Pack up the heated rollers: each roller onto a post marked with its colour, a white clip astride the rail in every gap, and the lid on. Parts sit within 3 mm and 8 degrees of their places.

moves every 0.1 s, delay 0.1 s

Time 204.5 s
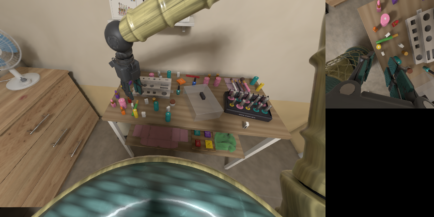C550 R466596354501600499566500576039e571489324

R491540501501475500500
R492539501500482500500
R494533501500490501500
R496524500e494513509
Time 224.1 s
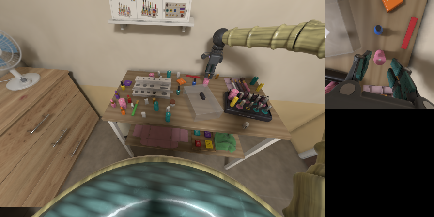C550 R581621429501600500529500596054e630532324

hold
R499499500
hold
hold
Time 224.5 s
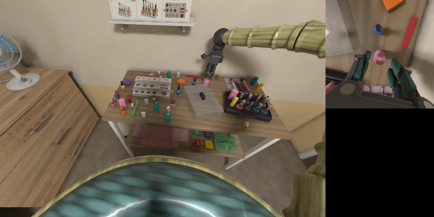C550 R581621429501600500529500596054e631532324

hold
R499511500e502508502
R497521500
R498524500
R499519500
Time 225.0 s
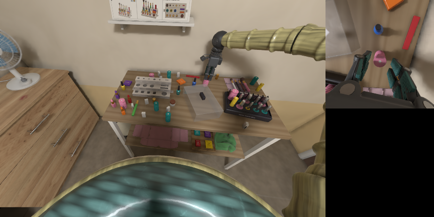C550 R580625429501600500530500596054e631534325

R499510499
hold
hold
R500499500500500501472
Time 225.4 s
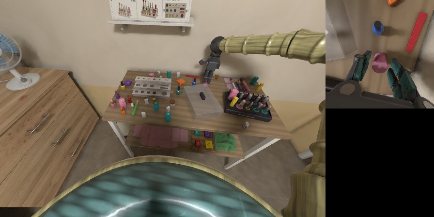C550 R580631429501600500530500596054e630536326

hold
hold
hold
hold
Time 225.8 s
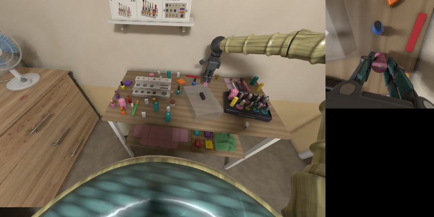C550 R580630429500600500530500596035e631536326

hold
R499498500
R499489500
R500477499e501491495
R501463497e503485491
R503454493e505480487
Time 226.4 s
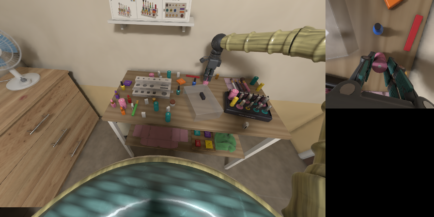C550 R580626429500600500529500596035e631534325

R509454483e513478479
R516461472e521480471
R522471462e529484464
R525482456e532489461
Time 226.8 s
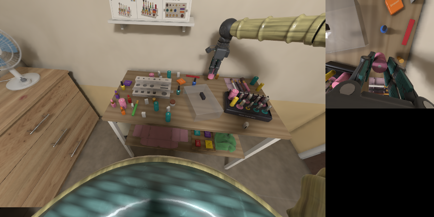C550 R584607422500600501530499596035e637525316

R526491454e533494459
R527497452e533499458
R528500451e533502456
R528500451e532505455
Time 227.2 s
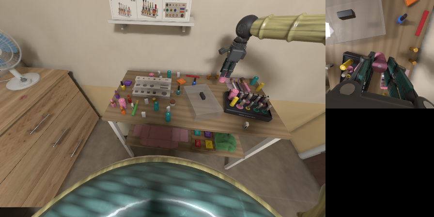C550 R595602402500600501529499596035e651522297

R528500451e530507454
R527501453e528510454
R525501456e525512457
R522502460e521513461
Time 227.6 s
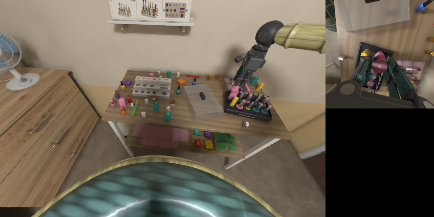C550 R607601381500600501529499596035e665525276

R517503468e516512469
R512505477e511511479
R506504489
R502504497
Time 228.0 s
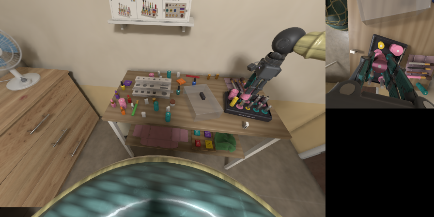C550 R615603367500600501529500596035e672530262

R500502500499500500500
hold
R499500499
hold
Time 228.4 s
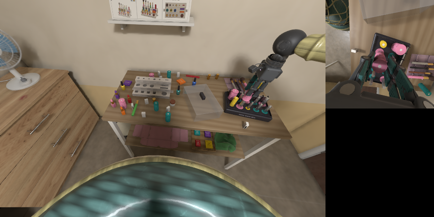C550 R616604366500600499529501596035e673531261

hold
hold
R499504500
R499509500501500500500
R499512500
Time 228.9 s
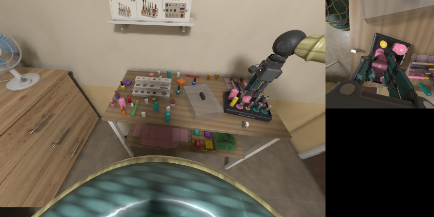C550 R616605366500600499529501596035e673531261

R499514500
R500520500
R500526500
R500525499e502510504
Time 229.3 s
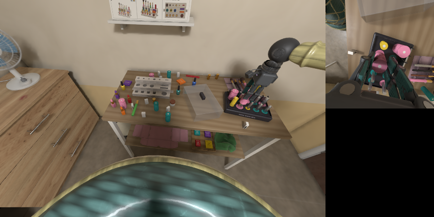C550 R616612366500600500529500596035e673533262

R499519499e502509503
R499509499
R499502500
hold
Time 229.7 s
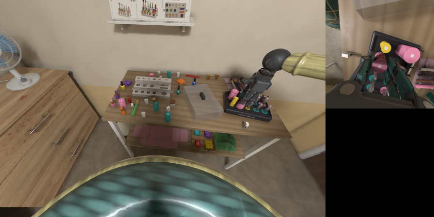C550 R616620366500600500530500596035e674536263

hold
R499500500500500500511
hold
hold
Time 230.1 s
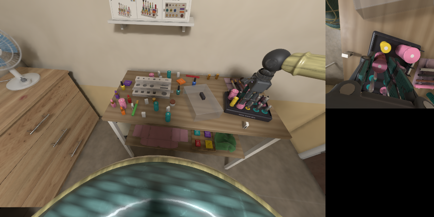C550 R616620366500600500530500596038e674536264

hold
R501493500
R502483502
R511480510
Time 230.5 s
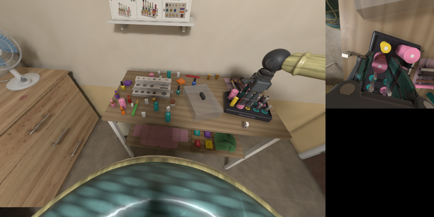C550 R616619366500600500529500596046e674536263

R526485522
R538492532e497501510
R542497535e496503515
R543499535e495502517
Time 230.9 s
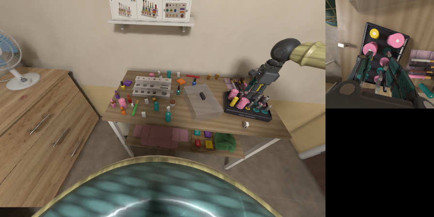C550 R626613375499600500529500596046e673534265

R542499535e493501520
R542500535e492502522
R543500536e491503524
R543500535e490504526
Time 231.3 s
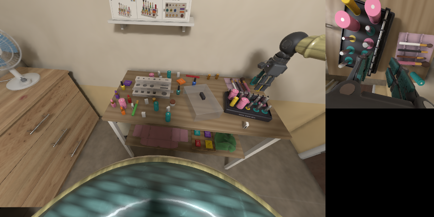C550 R645612390499600499529501596046e670535274

R542502535501500498500e489506527
R540504534e488508529
R536508531e488511529
R529512525
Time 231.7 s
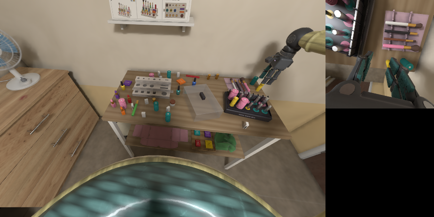C550 R663613405499600500529501596046e665538286

R519516516
R510514508
R503508503
R500503501
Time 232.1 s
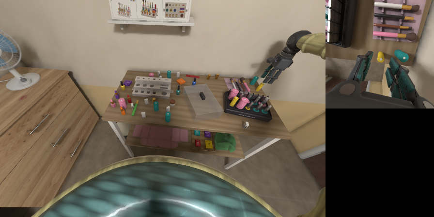C550 R673619413499600500529500596046e661542295

hold
R499500499
hold
hold
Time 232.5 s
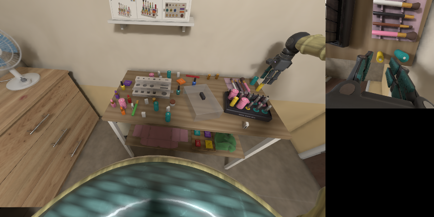C550 R673620413500600500529500596046e661542295

hold
R498507501500500500493
R498514501
R499517501
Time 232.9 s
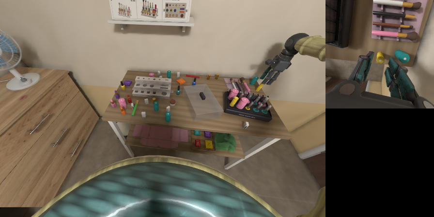C550 R673622413500600500529500596039e661543295

R499516501
R499514500
R499511500
R499506499
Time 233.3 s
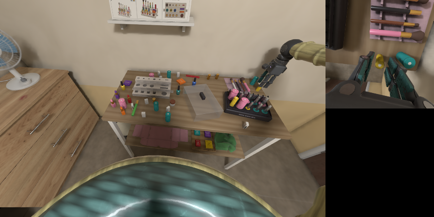C550 R673629414500600500529500596039e661545296

hold
R500499500
hold
R499499500500500500473
hold
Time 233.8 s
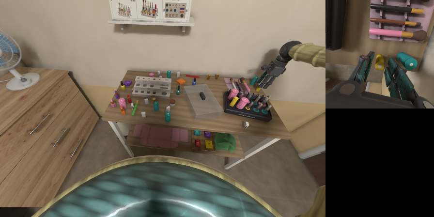C550 R673631414500600500529500596039e661546297

hold
hold
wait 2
R499498500
R499489500500500500490e501499499
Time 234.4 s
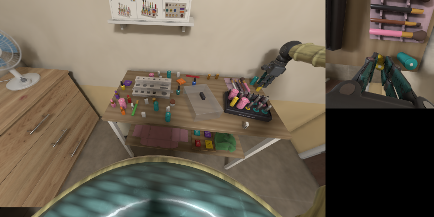C550 R673630414500600500529500596020e661546297

R499478500e500493497
R498465498e500488495
R495455495e500482492
R487454487e504480484
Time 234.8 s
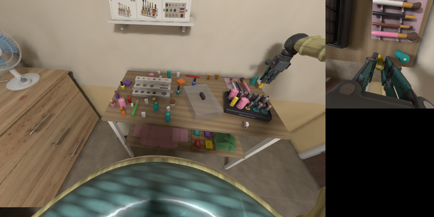C550 R672619413500600501529499596020e661543295

R479459478499500500500
R473470470
R468480465
R465490462e514494466
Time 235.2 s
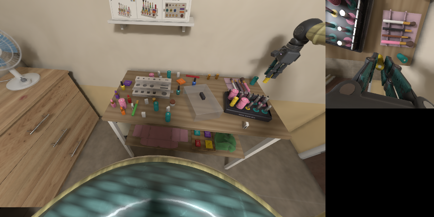C550 R663604403501600501529499596019e664534285

R464495460e514498467
R464498460e513501469
R463500460e512503471
R463501460
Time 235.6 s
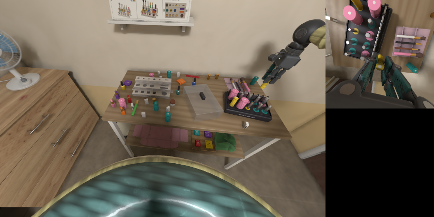C550 R647602386501600501529499596019e670532270

R464500461
R466500463
R470502467
R476504474e505507488
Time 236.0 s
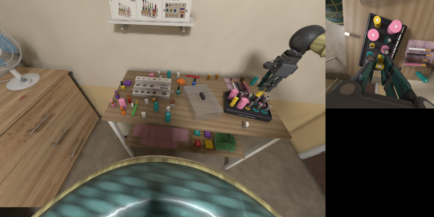C550 R632602369501600501529499596019e674533258

R483504482
R491505491499500501500
R497504497
hold
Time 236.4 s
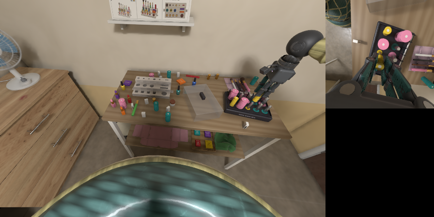C550 R627603363500600500529500596019e676535254

hold
hold
R499504500
R498509500
R498511500
